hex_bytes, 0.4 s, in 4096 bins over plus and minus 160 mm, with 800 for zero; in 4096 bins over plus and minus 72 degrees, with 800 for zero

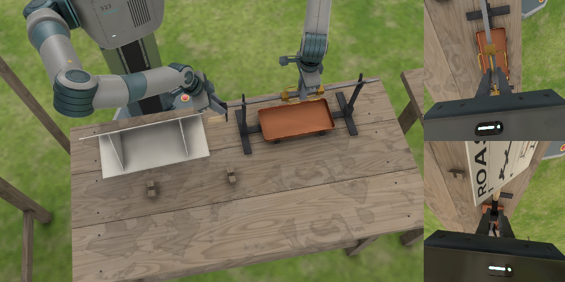R -36 1274 754, 46 89 8, -17 0 99, 22. L 250 1274 803, 0 100 0, -17 0 99, 18. Base. Camera 1492, -5 90 44, 100 5 0

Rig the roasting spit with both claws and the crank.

73A801874800800800FF8800800800800800800FFF800800800
